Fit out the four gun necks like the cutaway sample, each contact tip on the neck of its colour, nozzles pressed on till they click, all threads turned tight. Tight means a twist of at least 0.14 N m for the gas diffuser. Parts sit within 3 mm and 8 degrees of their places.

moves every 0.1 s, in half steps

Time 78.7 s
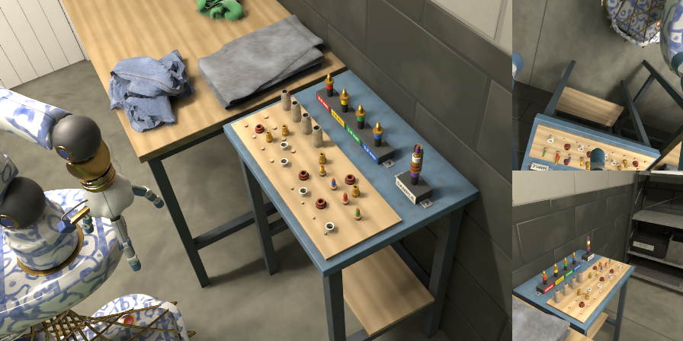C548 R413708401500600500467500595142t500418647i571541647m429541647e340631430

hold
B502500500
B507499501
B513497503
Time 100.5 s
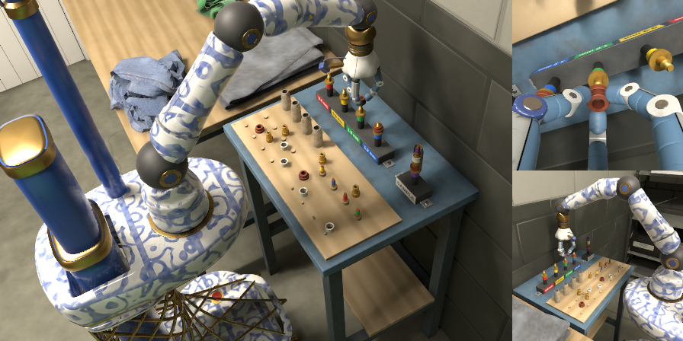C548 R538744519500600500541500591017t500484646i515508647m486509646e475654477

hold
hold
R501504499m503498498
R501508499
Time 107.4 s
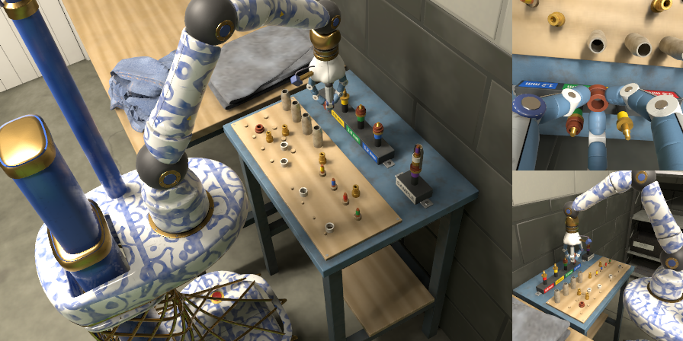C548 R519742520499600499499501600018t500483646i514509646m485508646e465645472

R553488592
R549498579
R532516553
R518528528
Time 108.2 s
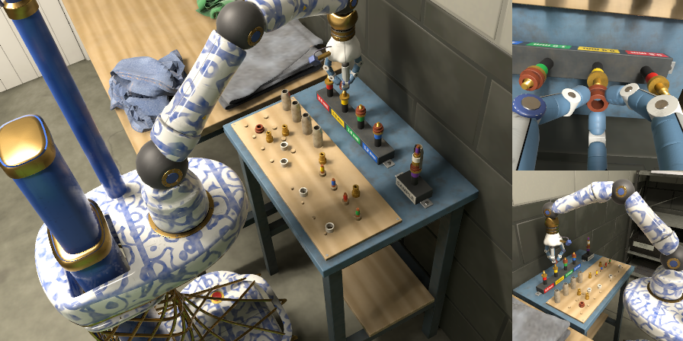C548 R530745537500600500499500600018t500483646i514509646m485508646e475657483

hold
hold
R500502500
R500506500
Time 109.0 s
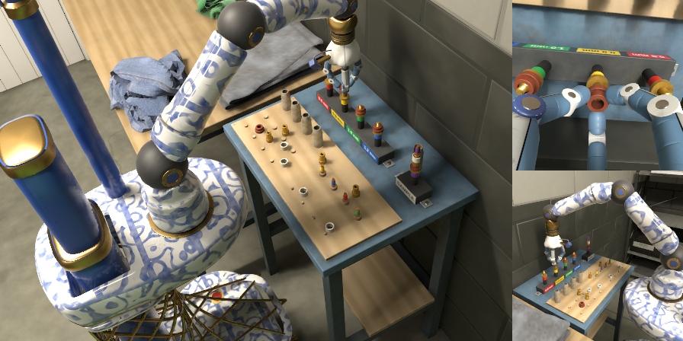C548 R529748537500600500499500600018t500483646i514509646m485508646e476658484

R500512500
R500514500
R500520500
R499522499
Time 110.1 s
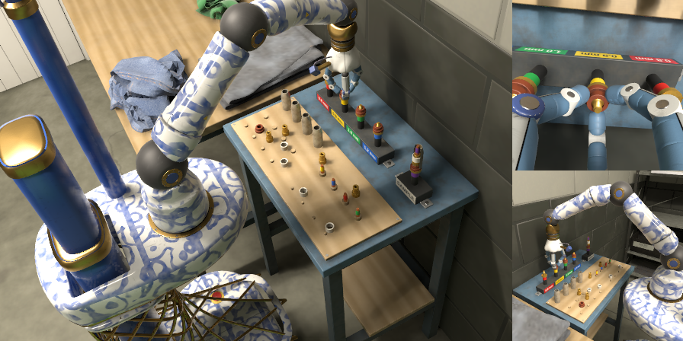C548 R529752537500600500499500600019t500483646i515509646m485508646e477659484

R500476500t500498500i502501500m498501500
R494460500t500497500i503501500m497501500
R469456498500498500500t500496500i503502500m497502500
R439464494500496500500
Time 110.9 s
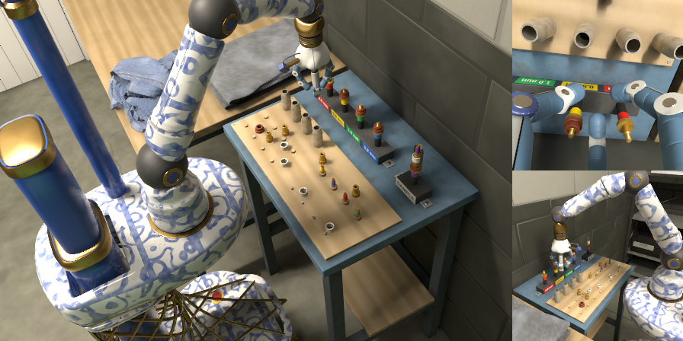C548 R510745536501600500495500600029t500477646i519511646m480511646e463646479

R396534490499492501500
R396536490500492503500
R398540491500494503500
R401544491499494501500
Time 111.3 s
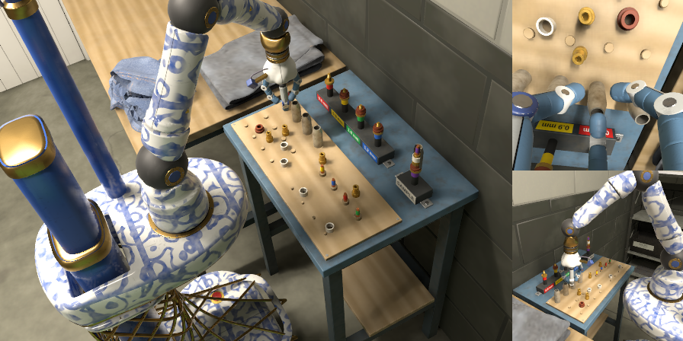C548 R486754534500600500489500599030t500477646i520511646m480512647e455642478

R409548491
R422548492500496500500
R448546494
R470542497
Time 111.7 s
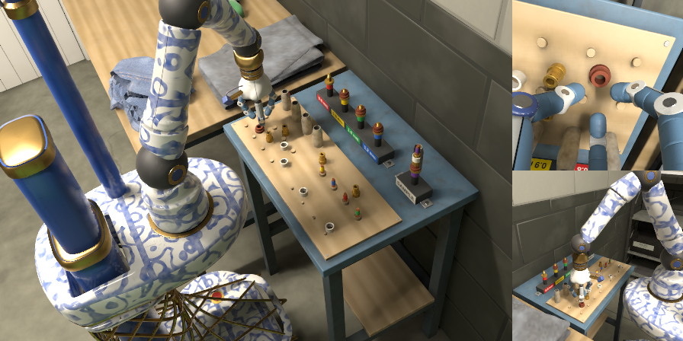C548 R470764532501600500486500599030t500477646i520511646m480512647e451642481

R487526499500498503500
R496510499
hold
hold
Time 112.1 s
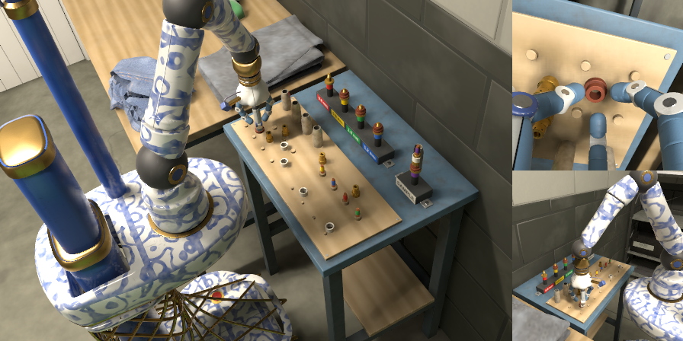C548 R468768532500600500485500599030t500477646i520511646m480512647e452643483

R503508497
R504514496
R503518497
R500516497
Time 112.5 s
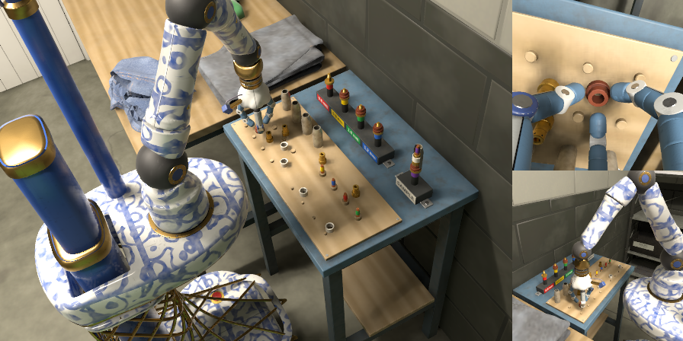C548 R469770531500600500485500599030t500477646i520511646m480512647e453644484

R499510499
hold
hold
hold
Rt500504501i497498501m504497500
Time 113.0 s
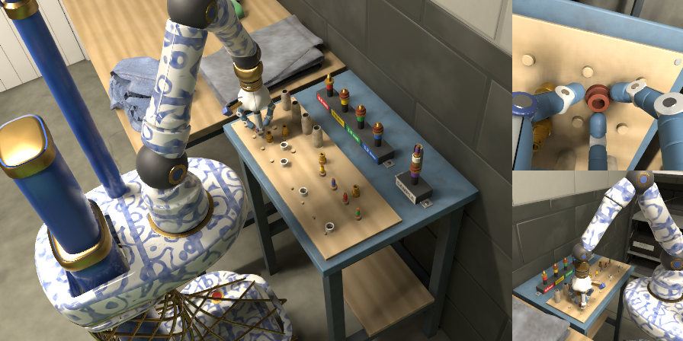C548 R469771531500600500485500599030t500477646i520511646m480512647e454644485

hold
Rt500505500i496498500m505497500
Rt500506500i495497500m505497500
Rt500506500i495497500m505497500
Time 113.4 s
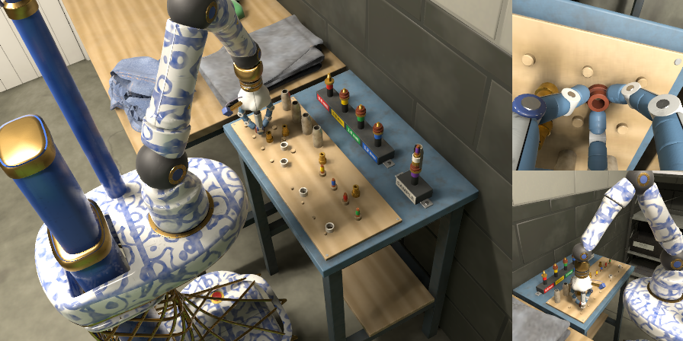C548 R469771531500600500485500599020t500482647i516509647m485509647e454644485

Rt500501499i498499499m502499499
Rt500504497i494497496m506497496
Ri494496496m507496496
R500494500i494497497m506497497
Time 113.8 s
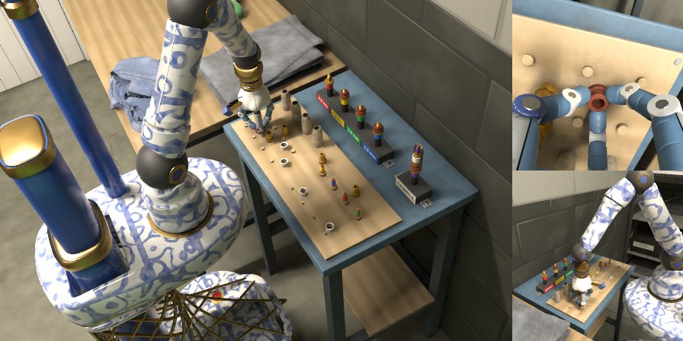C548 R469771531500600500485500599017t500484646i515508646m486508646e454644485

R500482500
R500468500
R501458501
R513452507
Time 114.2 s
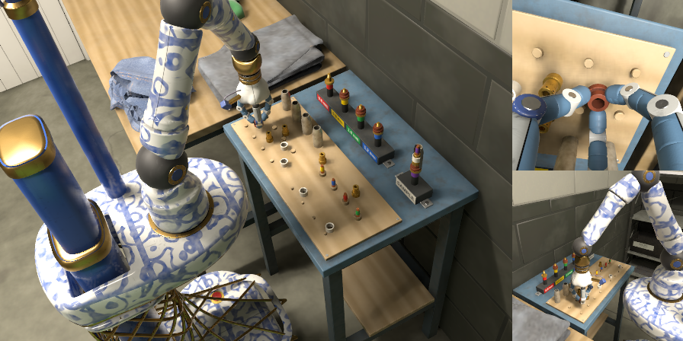C548 R469766531500600500485500599017t500484646i515508646m486508646e452642482

R533446515
R554444524
R573448534
R584454539
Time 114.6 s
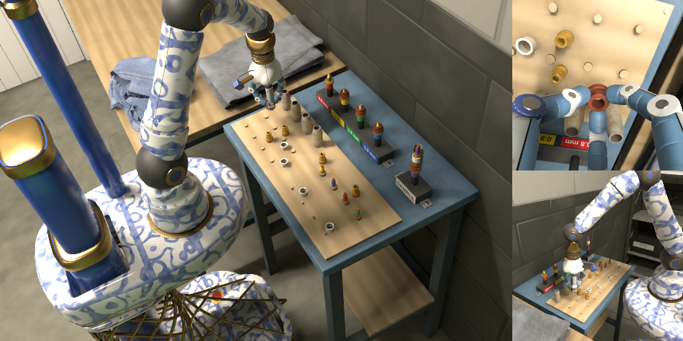C548 R481753537500600500485500599017t500484646i515508646m486508646e453641479

R590458542
R590462542
R592464543
R592468543
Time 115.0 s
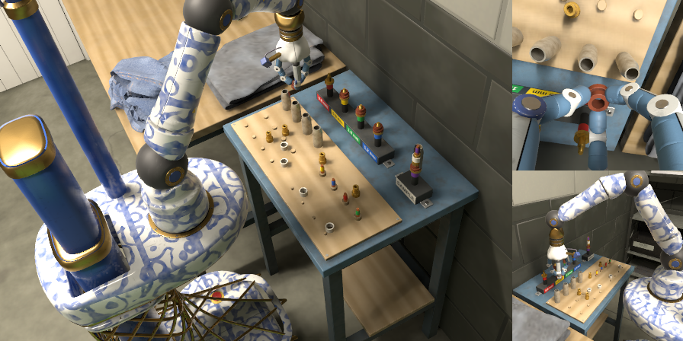C548 R500745546499600500486500599017t500484646i515508646m486508646e461647483

R592472543
R589478540
R583488537
R563504530
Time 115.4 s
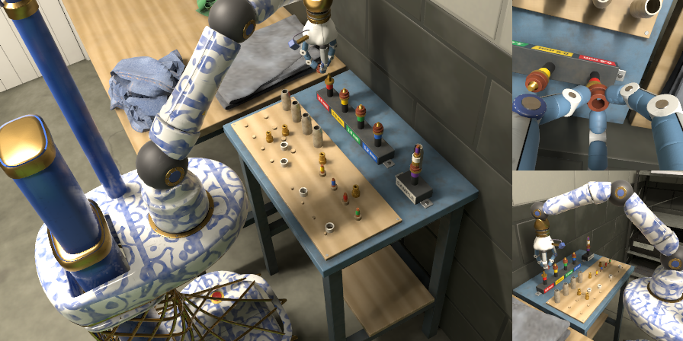C548 R518741554499600500486500599017t500484646i515508646m486508646e471658490

R536522517
R514524508
R503514503
Rm505496498
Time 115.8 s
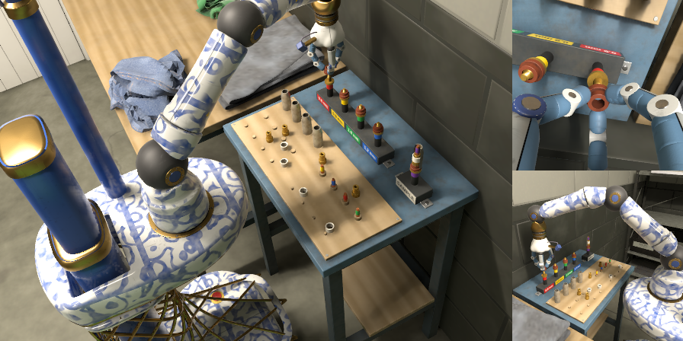C548 R521745555499600500486500599017t500484646i515508646m486508646e474663493

hold
hold
R500502500
R500506500
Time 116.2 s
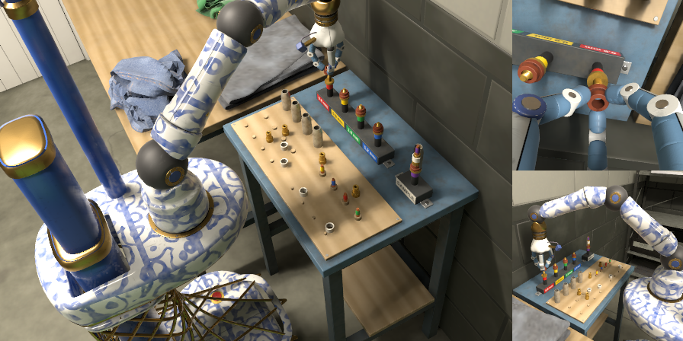C548 R521745555500600500486500599017t500484646i515508646m486508647e474663493

R500510500
R500512500
R500512500
R500514500
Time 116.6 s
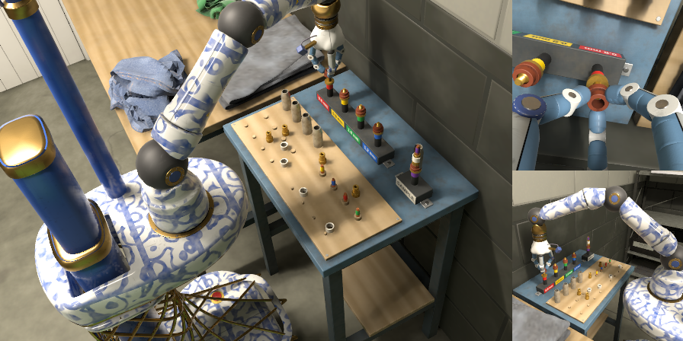C548 R521748555500600500486500599017t500484646i515508646m486508647e475663493

R500514500
R500514500
R500518500
R500522500
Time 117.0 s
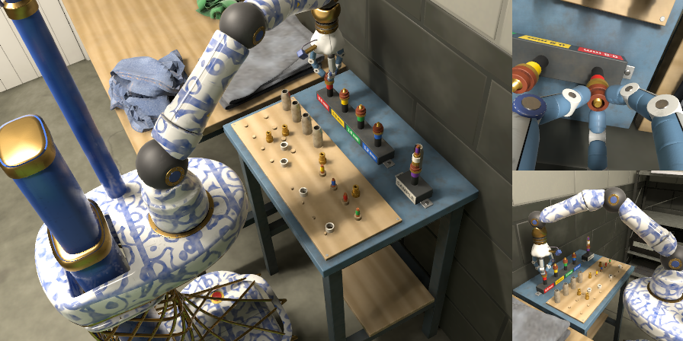C548 R521751555500600500486500599017t500484646i515508646m486508647e475664494

hold
R499506499
hold
hold
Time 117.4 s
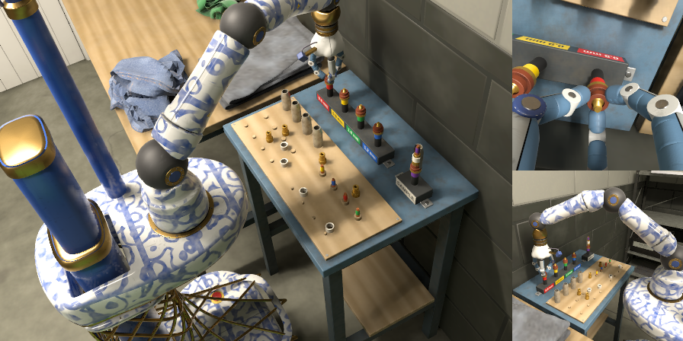C548 R521752555500600500486500599017t500483646i515508646m486508647e475665494

R501500499t500503499i496498498m504498498
Rt500501500i499499500m501499500
R500498500t500499500i501500500m499500500
R500492500t500499500i501501500m499501500
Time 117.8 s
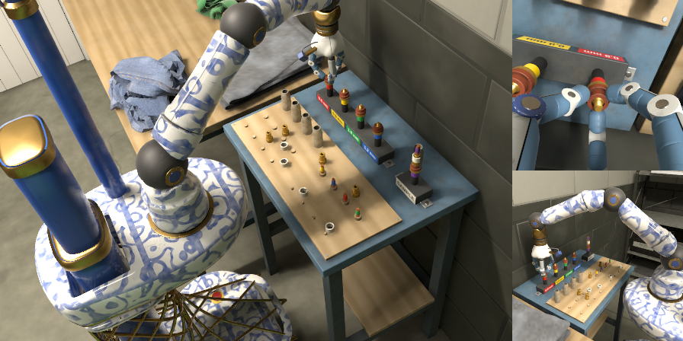C548 R521752555500600500486500599019t500482647i516509647m485508647e475665494

R500474500t500498500i502501500m498501500
R494456494500496500500t500497500i502502500m498501500
R467458474500486500500t500496500i503502500m497502500
R436474451500474500500m496502500
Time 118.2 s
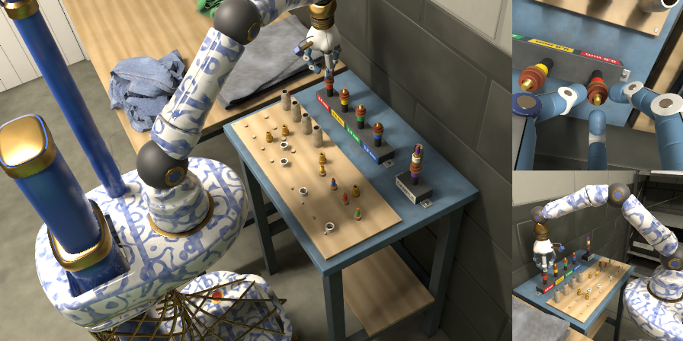C548 R517745552500600500479500598025t500479647i518510647m483510647e473660491

R416490434500464500500
R409504430500458500500
R408516429500452500500
R406522427499450501500
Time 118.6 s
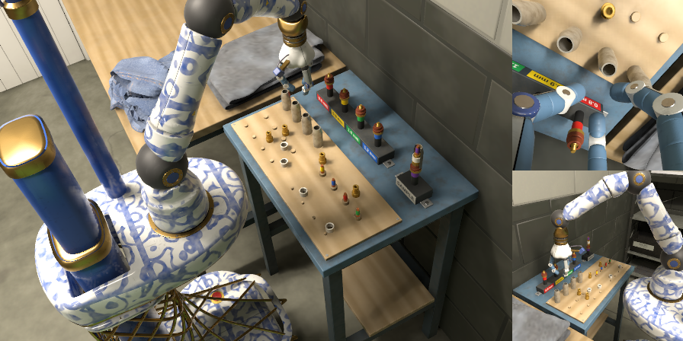C548 R498747538501600501450500587029t500478647i519511647m480511647e462646479

R409528427499450501500
R412536430499450501500
R418544436499456501500
R429550444499464501500
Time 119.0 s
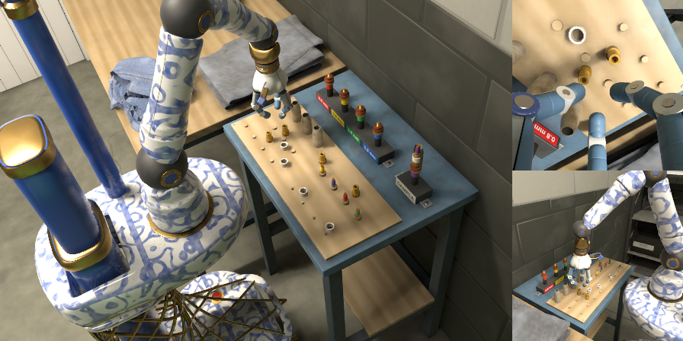C548 R482754525501600501427500568029t500478647i519511647m480511647e454639470

R454554462499476501500
R477550481499486501500
R490532493
R496512499499498501500
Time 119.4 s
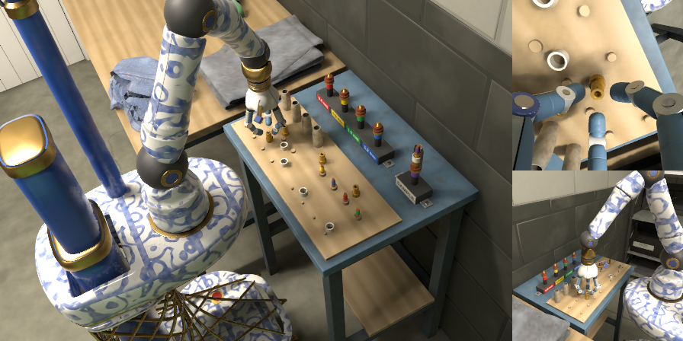C548 R475764520500600500419500558029t500478647i519511647m480511647e455640472

hold
hold
hold
hold
R503506500
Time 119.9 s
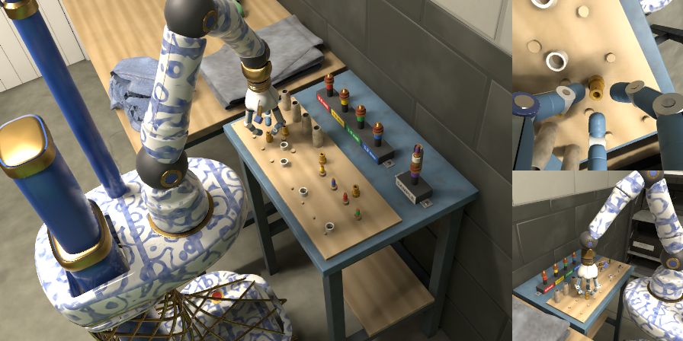C548 R475764520500600500419500558029t500478647i519511647m480511647e455640472

R504516498
R504526498
R500532500
R500534500
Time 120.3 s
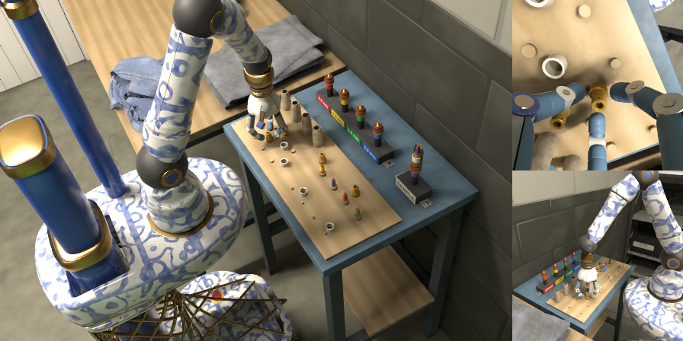C548 R476769520500600500419500558029t500478647i519511647m480511647e458642475

R499532499
R500520500
hold
Rm500501500
Rt500499500
Rt500502500i498499500m502499500
Rt500505500i496498500m504498500
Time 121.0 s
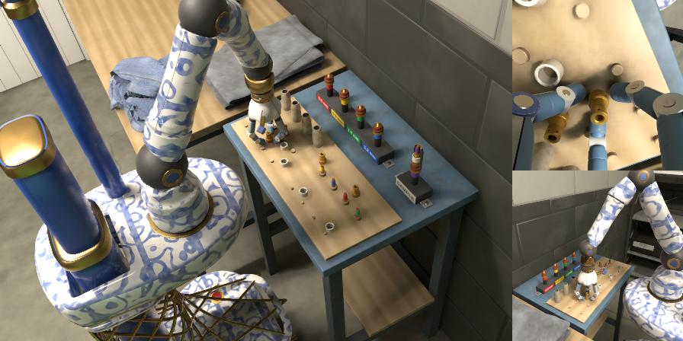C548 R476773520500600500419500558028t500478646i519511647m481511646e460644477

hold
Rt500505500i496497500m504498500
Rt500505500i496497500m504498500
Rt500505500i496497500m504498500
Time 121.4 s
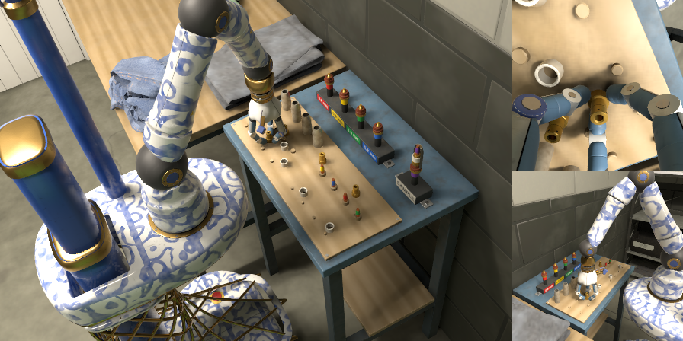C548 R476773520500600500419500558019t500484647i516509647m485509647e460644477

Rt500501500i499499500m501500500
Rt500503498i494497497m505497497
R500500500t500505497i492495496m507496496
R500490500i492496496
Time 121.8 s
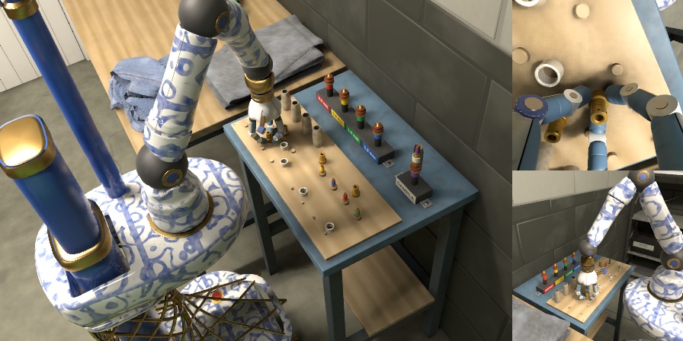C548 R476773520500600500419500558017t500485646i515508647m486508646e460644477

R500476500
R500462500
R504454501500496500500
R519448515500482500500
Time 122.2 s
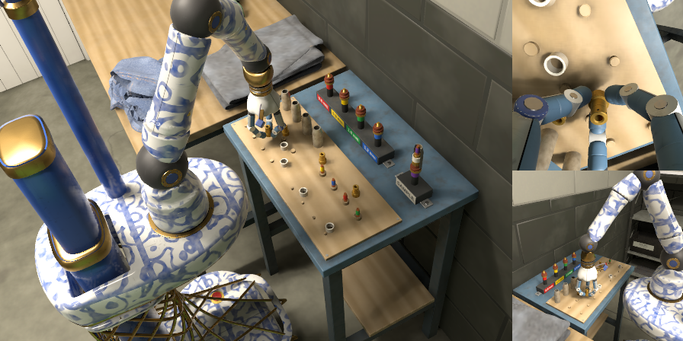C548 R476766520500600500418500558016t500485646i514508647m486508646e457641473

R538444530500462500500
R556446545501442501500
R568450553501428501500
R575454558500418500500
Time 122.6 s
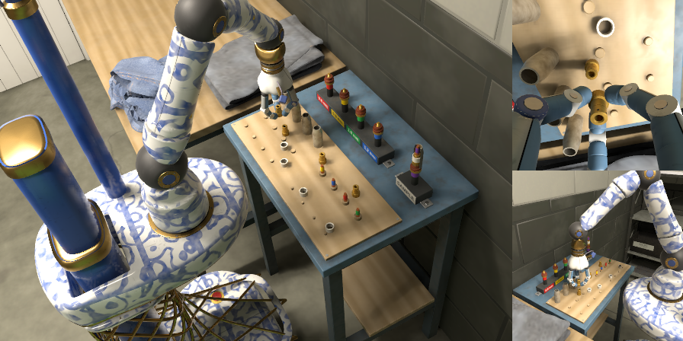C548 R487755529500600500403500523016t500485646i514508647m486508646e461642471

R578458560501412499500
R579462562501408499500
R579464562501408499500
R581468563501410499500
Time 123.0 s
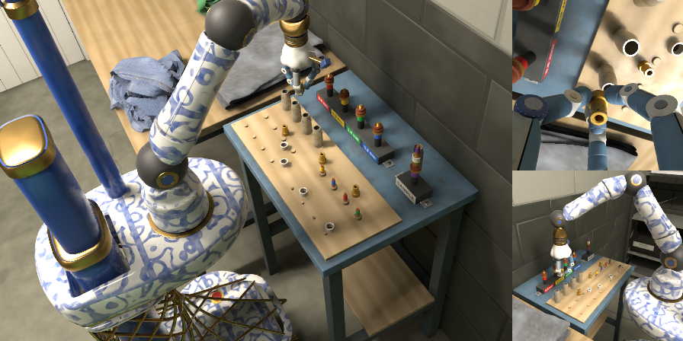C548 R503746541500600499408500460016t500485646i514508647m486508646e474651474

R579474562503416500500
R574484559501430499500
R564494552501446499500
R542512534501466499500
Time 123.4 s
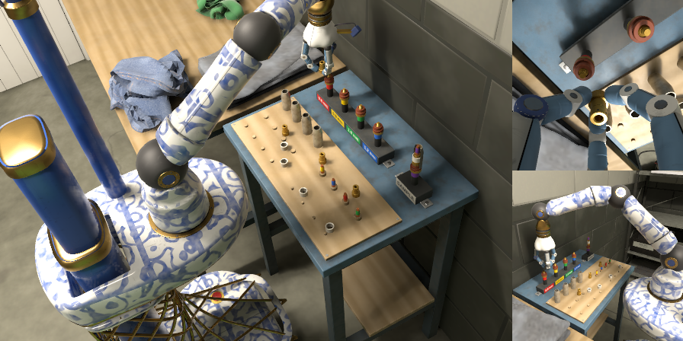C548 R518742553499600499439499420016t500485646i514508647m486508646e484665482

R520526516501482499500
R506522506
hold
R499500501501500499500
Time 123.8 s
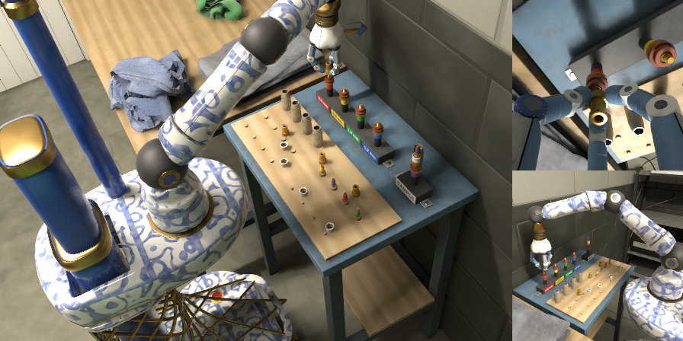C548 R521746555500600499446499416016t500485646i514508647m486508646e486669484

hold
R500500500
R501502501
R501504501
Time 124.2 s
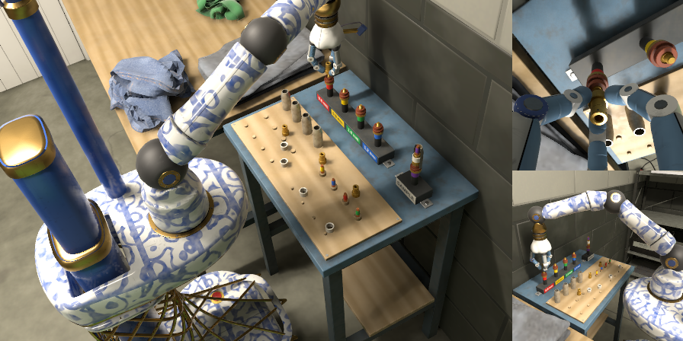C548 R521746555500600500446500416016t500485646i514508647m486508646e486669484

R501508501
R500510500
R499512499
R499510499
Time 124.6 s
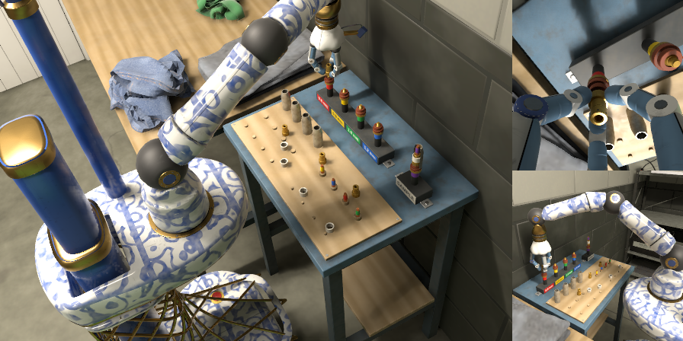C548 R521748555500600500446500416016t500485646i514508647m486508646e486670485

R500506500
hold
hold
R500502500500526500500t500508496i490494495m510494495
